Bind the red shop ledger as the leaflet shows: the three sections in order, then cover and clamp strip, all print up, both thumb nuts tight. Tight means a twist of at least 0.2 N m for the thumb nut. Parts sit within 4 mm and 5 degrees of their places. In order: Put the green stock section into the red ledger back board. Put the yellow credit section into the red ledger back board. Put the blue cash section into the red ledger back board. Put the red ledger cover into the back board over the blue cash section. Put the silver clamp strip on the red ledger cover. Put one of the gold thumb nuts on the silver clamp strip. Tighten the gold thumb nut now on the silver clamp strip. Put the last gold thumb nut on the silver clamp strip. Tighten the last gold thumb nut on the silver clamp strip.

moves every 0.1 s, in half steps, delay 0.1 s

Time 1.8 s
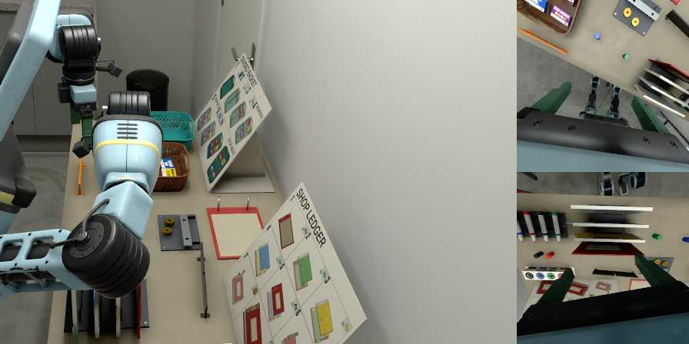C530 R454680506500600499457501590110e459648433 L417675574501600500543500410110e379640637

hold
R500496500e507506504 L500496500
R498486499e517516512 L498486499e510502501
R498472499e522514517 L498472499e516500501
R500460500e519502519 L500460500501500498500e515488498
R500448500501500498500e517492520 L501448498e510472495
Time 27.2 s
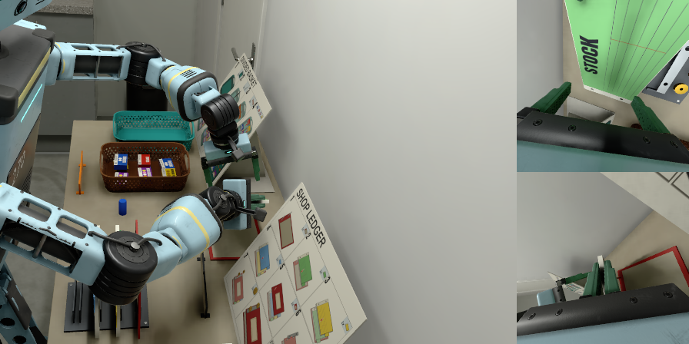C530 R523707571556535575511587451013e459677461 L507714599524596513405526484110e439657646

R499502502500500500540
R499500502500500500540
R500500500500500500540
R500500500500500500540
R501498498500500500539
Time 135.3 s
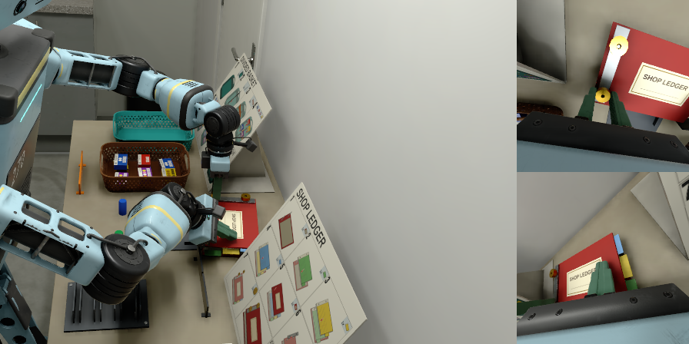C530 R509731566570561537505547412000e455686472 L496730610500600500478500403025e431668651

L497502501500620500500
L497502501500618500500
L497502501501618498500e503486503
L499502502501618498500
L499502502503618499500
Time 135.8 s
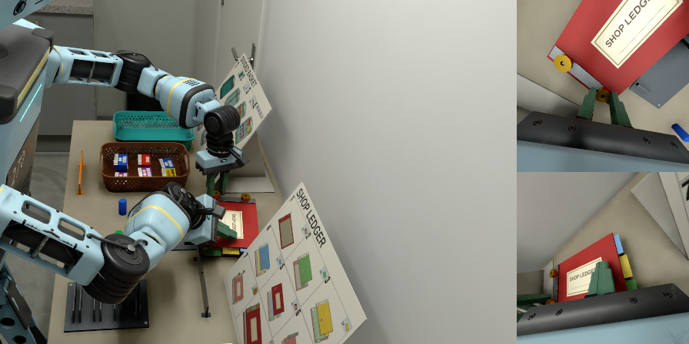C530 R509731566570561537505547412000e455686472 L496730610500600499406500466025e431665651

L499502502503620499500
L499502502501618498500
L499502502501618498500e503488503
L499502502501620498500
L499502502501618498500
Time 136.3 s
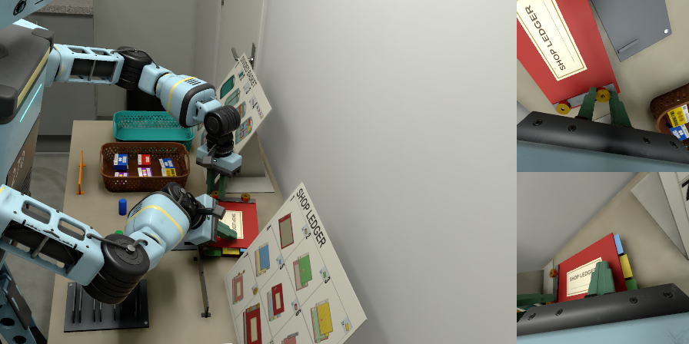C530 R509731566570561537505547412000e455686472 L496731610500600500429500570025e432663651

L499502502501618498500
L499502502500620500500e502490501
L499502502500610500500
L499502502500568500500
L499502502500526500500
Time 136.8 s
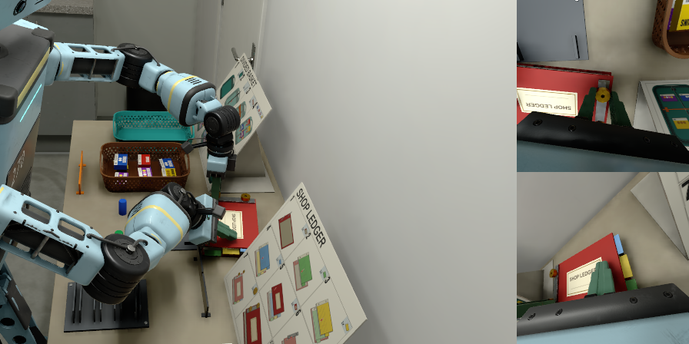C530 R509731566570561537505547412000e455686472 L496731610500600500516500599025e432661651

hold
hold
L500502500500502500510
L500502500500496500509
L500502500500452500500
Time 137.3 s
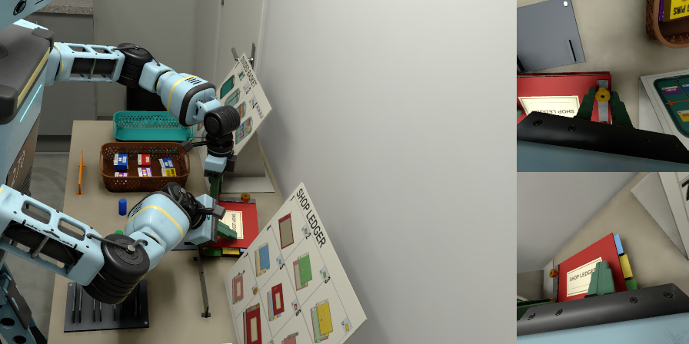C530 R509731566570561537505547412000e455686472 L496731610500600500519500598034e432661651

L502500501500406500500
L500500500499386502500e500502500
L503500499499382502500
L502500501500380500500
L500500500500382500500
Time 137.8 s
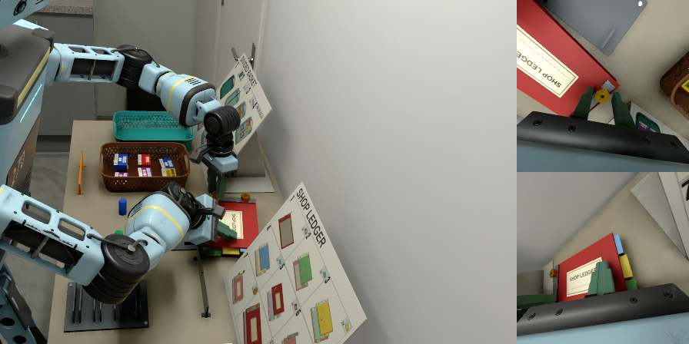C530 R509731566570561537505547412000e455686472 L496731610500600500427500568034e432663651

L500500500499382502500
L500500500499382502500e501504498
L503500499500380500500
L502502501500382500500
L500502500499382502500
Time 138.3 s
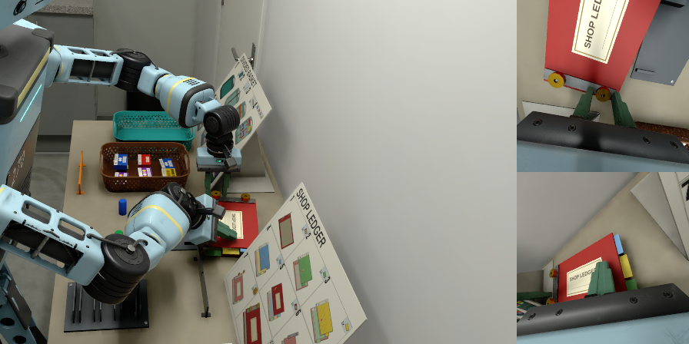C530 R509731566570561537505547412000e455686472 L496731610501600500411501454034e431666651

L500500500499382502500e501506498
L501502498499382502500
L501502498499382502500
L500500500499382502500
L502500501500382500500
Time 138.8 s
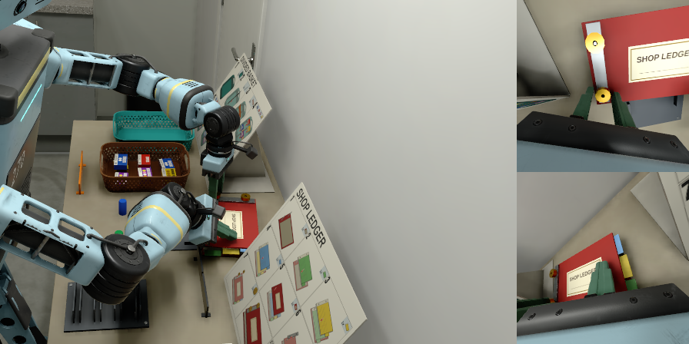C530 R509731566570561537505547412000e455686472 L496731610500600500492500400034e431668651

L500502500500382500500e499506497
L501500498499382502500
L502498501499382502500
L500502500499382502500
L500502500500382500500e498510499
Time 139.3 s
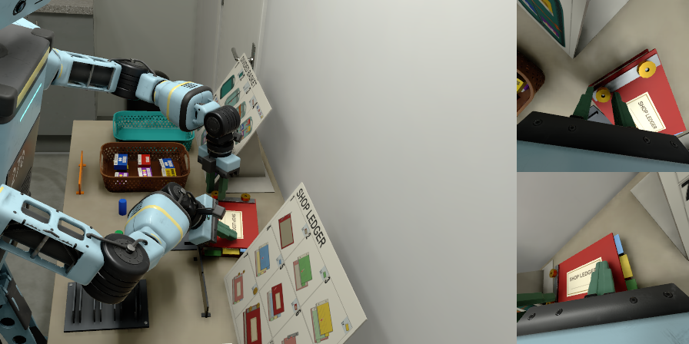C530 R509731566570561537505547412000e455686472 L496731610500600500586500449034e430672650

L500502500500382500500
L502500501500380500500
L503500499500388500466
L500500500499428502500
L500500500500480500500
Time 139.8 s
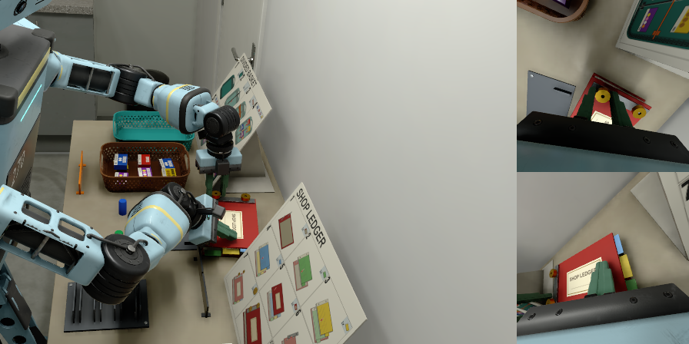C530 R509731566570561537505547412000e455686472 L496731610500600500590500543025e429675649

L500500500500542500500
L500500500500592500500e505482506
L500500500500614500500
L500500500500620500500
L500500500501620498500
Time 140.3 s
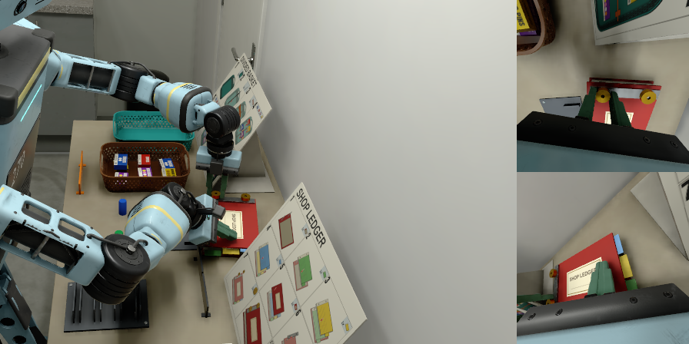C530 R509731566570561537505547412000e455686472 L496731610500600500594500467025e430672650

L500500500501620498500
L500500500501618498500e503482505
L500500500500618500500
L500500500500620500500
L499500502500620500500
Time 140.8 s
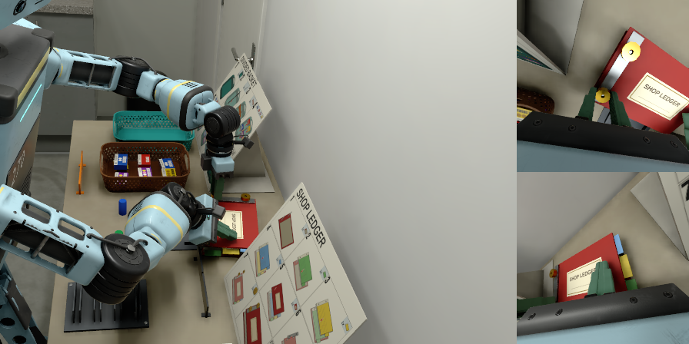C530 R509731566570561537505547412000e455686472 L496731610500600500511500401025e431669650

L499500502501618498500
L499500502501618498500e503486505
L499502502500618500500
L499502502502618501500
L499502502503618499500
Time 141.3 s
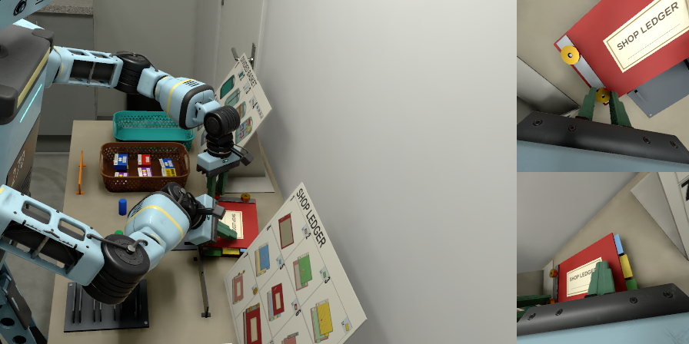C530 R509731566570561537505547412000e455686472 L496731610500600500416500446025e431666651

L499502502501618498500e503486503
L499502502500618500500
L499502502502618501500
L499502502503620499500
L499502502501620498500
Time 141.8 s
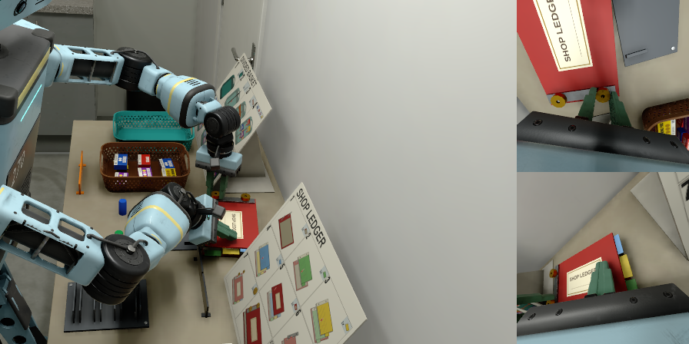C530 R509731566570561537505547412000e455686472 L496731610500600500415500553024e432664651

L499502502500618500500e501488503
L499502502500618500500
L499502502501618498500
L499502502501610498510
L499502502500574500500
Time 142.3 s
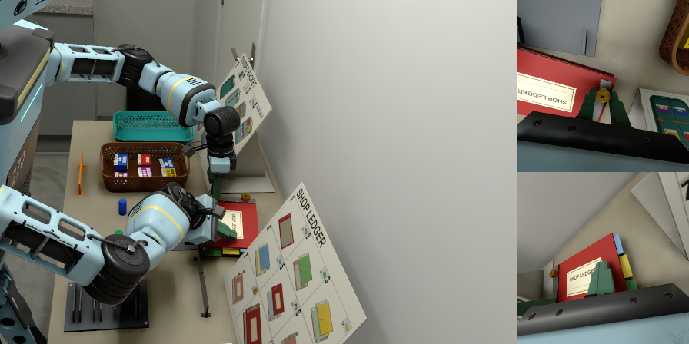C530 R509731566570561537505547412000e455686472 L496731610501600500508500600025e432662652

L499502502500522500500
L500500500500458500500e500496500
L501500498499406502500
L503498499499386502500
L502502501500382500500
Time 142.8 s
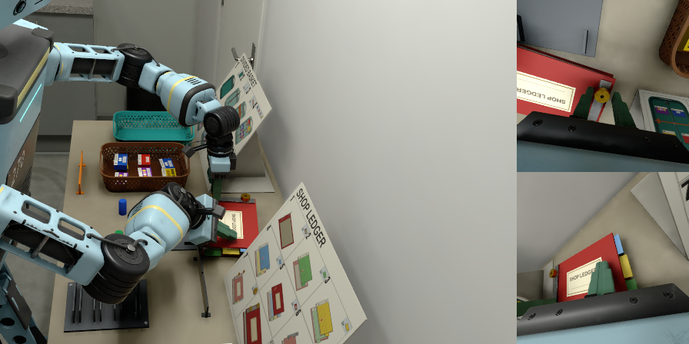C530 R509731566570561537505547412000e455686472 L496731610500600500464500593034e432662651

L502500501500380500500
L500500500499382502500e500504500
L501500498499382502500
L503500499500382500500
L500502500502382501500
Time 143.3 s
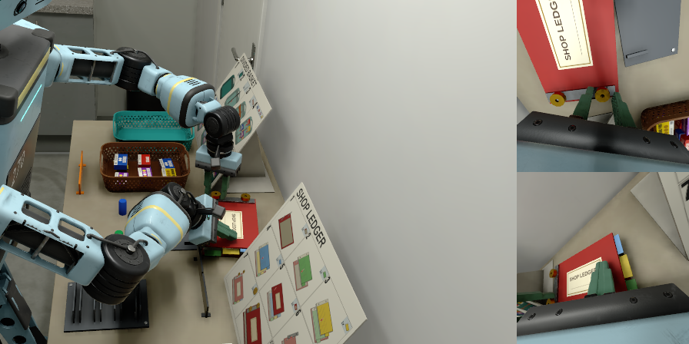C530 R509731566570561537505547412000e455686472 L496731610501600500400501497034e431665651

L500500500499382502500e499506497
L500500500499382502500
L502500501500382500500
L500504500499382502500
L501500498499382502500e500506500
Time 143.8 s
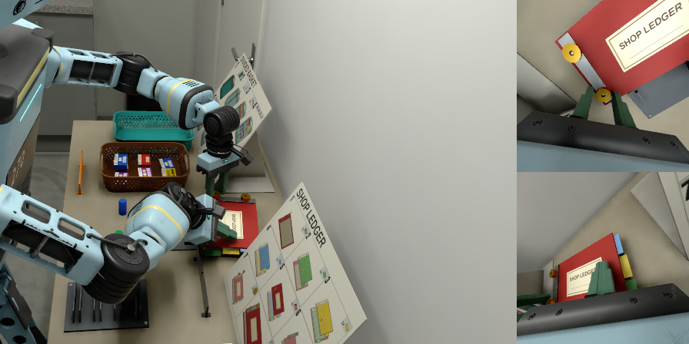C530 R509731566570561537505547412000e455686472 L496731610500600500459500409034e431668651

L503500499500382500500
L502500501500382500500
L500500500499380502500
L500502500499382502500e497508497
L501502498500382500500
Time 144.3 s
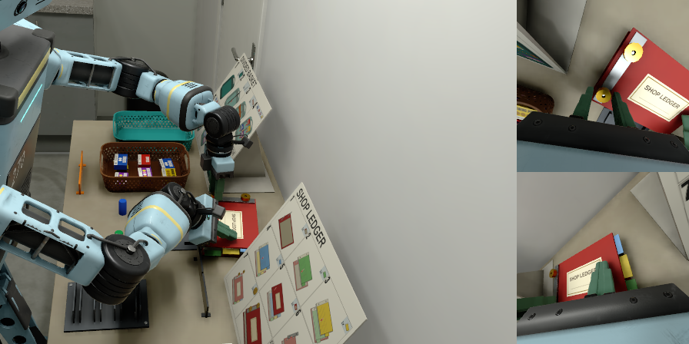C530 R509731566570561537505547412000e455686472 L496731610500600500555500416034e430670650

L500500500500380500500
L500502500499382502500
L502500501499382502500e499510497
L502500501500382500500
L500500500500390500466
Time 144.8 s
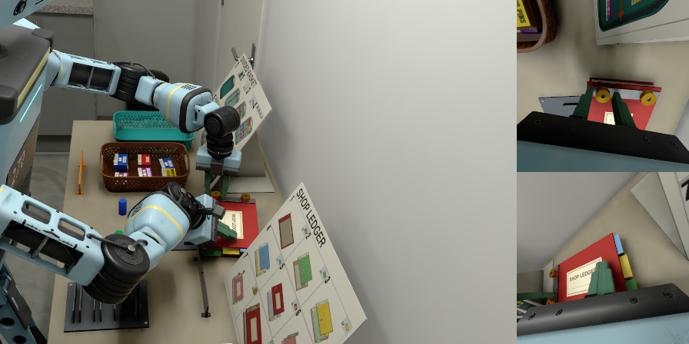C530 R509731566570561537505547412000e455686472 L496731610500600500599500513034e429673649

L500500500500428500500
L503500499500470500500
hold
hold
hold
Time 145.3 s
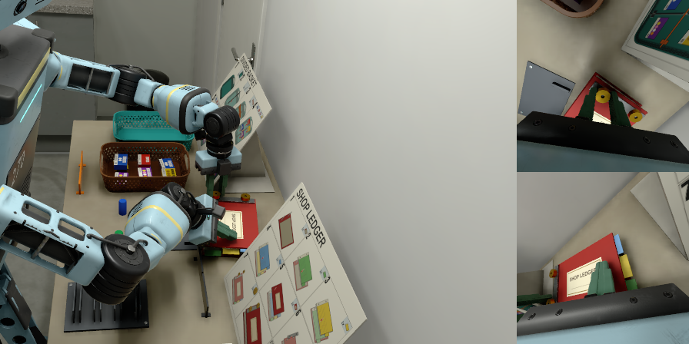C530 R509731566570561537505547412000e455686472 L496731610500600500589500545024e429675649

hold
L502500501500550500500
L502500501500600500500e505484506
L500502500500616500500
L500502500501616498500
L500502500501618498500
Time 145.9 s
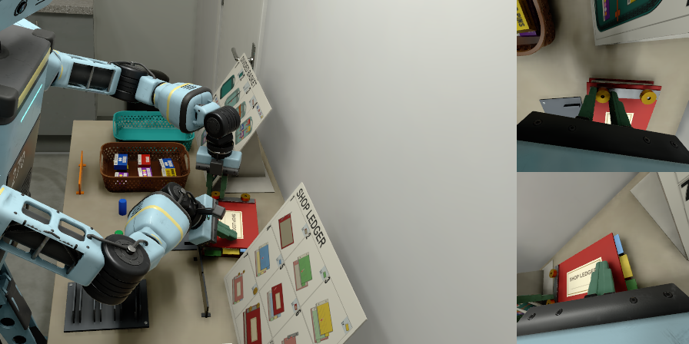C530 R509731566570561537505547412000e455686471 L496731610500600500594500467024e430672650

L500502500500618500500e503482503
L500502500500620500500
L500502500500620500500
L499502502500618500500
L499502502500618500500
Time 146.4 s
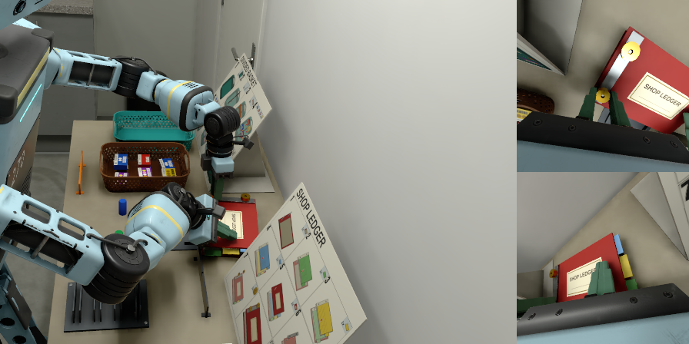C530 R509731566570561537505547412000e455686472 L496731610500600500511500401023e431669650

L499502502501618498500e503486505
L499502502501618498500
L499502502500618500500
L499502502502618501500
L499502502503620499500e503486503
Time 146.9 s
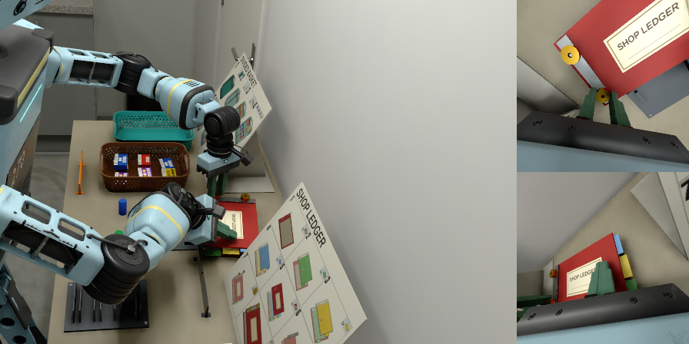C530 R509731566570561537505547412000e455686472 L496731610500600499416500446023e431666651

L499502502501620498500
L499502502501618498500
L499502502501618498500
L499502502501618498500
L501502503501620498500e501488503
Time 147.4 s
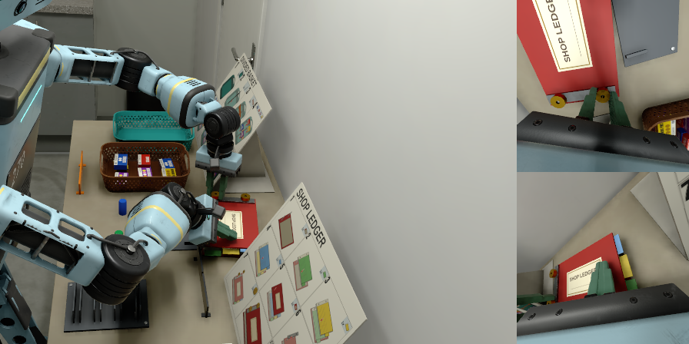C530 R509731566570561537505547412000e455686472 L496731610500600500415500552023e432664651

L501502503501618498500
L501502503501618498500
L501502503501618498500
L501502503501612498511e501490503
L501502503500572500500
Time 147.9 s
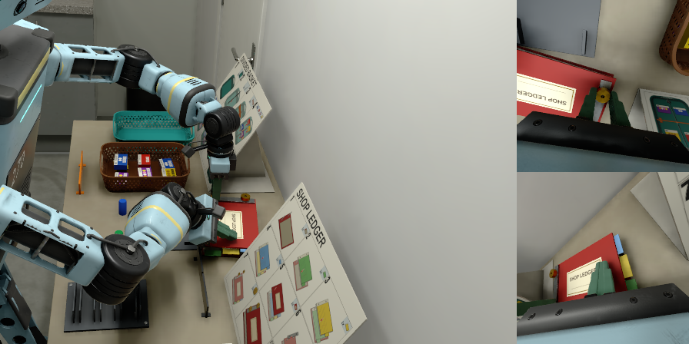C530 R509731566570561537505547412000e455686472 L496731610500600500508500600030e433661651

L500500500500522500500
L501500498500458500500
L503500499500406500500
L502500501500384500500
L500502500500382500500e498504499
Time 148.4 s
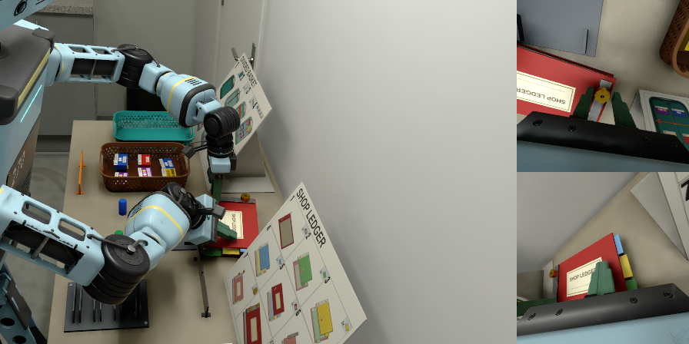C530 R509731566570561537505547412000e455686472 L496731610500600500463500593034e432663651

L500502500499382502500
L501500498499382502500
L500502500500382500500
L502500501500382500500
L502500501499382502500e500504500
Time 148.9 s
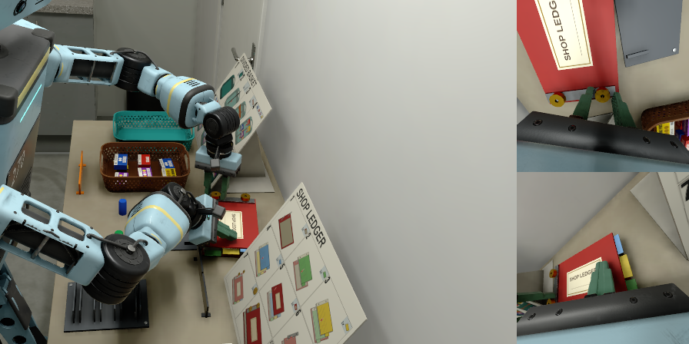C530 R509731566570561537505547412000e455686472 L496731610500600500400500496034e431665651

L501502498499382502500
L500500500500382500500
L500500500500382500500
L502500501499382502500e499506497
L501502498499382502500
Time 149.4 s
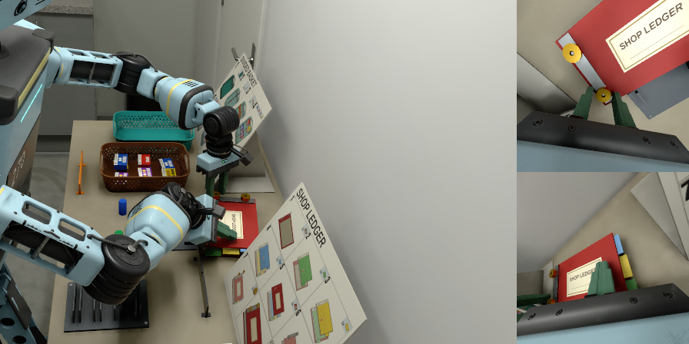C530 R509731566570561536505547412000e455686472 L496731610500600500449500414034e431667651

L500500500499380502500
L500502500499380502500
L502500501500382500500e499508497
L503500499500382500500
L500500500500382500500
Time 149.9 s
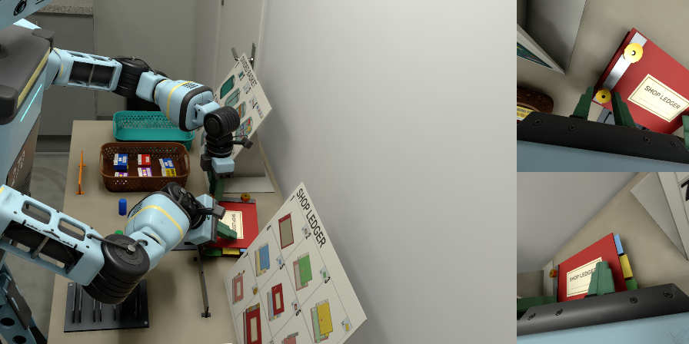C530 R509731566570561537504547412000e455686472 L496731610500600500564500424034e430670650

L500502500499382502500
L500502500499382502500e499508497
L500502500500382500500
L502500501500382500500
L502500501500388500466
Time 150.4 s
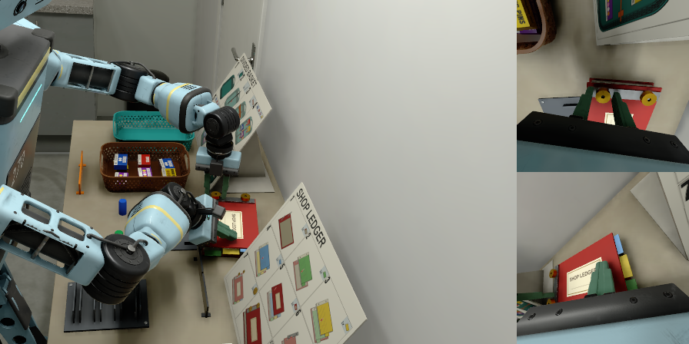C530 R509731566570561536505547412000e455686472 L496731610500600500599500513034e429673649

L500500500500426500500
L501500498500478500500
L501502498500542500500
L501502498500594500500e505484506
L501502498500616500500
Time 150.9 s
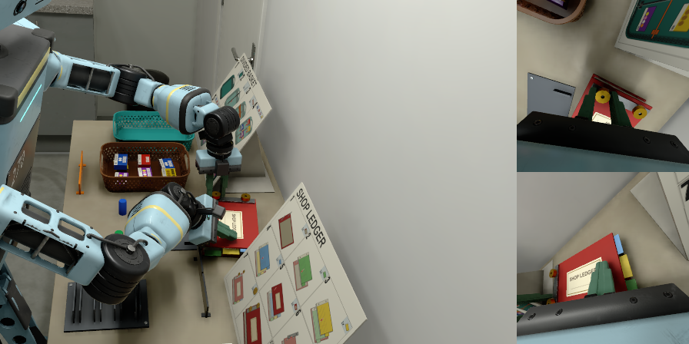C530 R509731566570561536504547412000e455686472 L496731610500600500599500511025e429673649

L501502498500620500500
L498502499500620500500
L498502499500618500500e503484505
L498502499500618500500
L498502499500618500500
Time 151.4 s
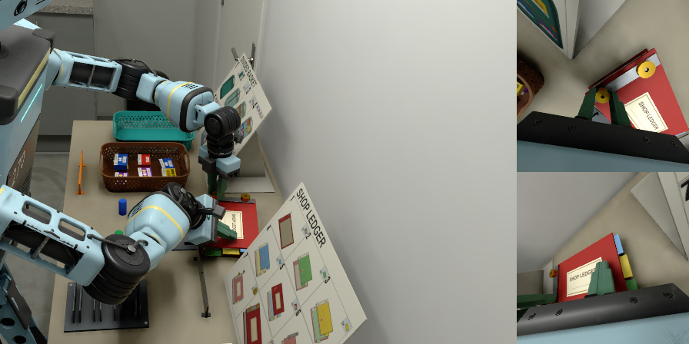C530 R509731566570561537505547412000e455686471 L496731610500600500553500415025e431670650

L498502499500618500500
L497502501500620500500e501486504
L497502501500620500500
L497502501500620500500
L497502503500618500500
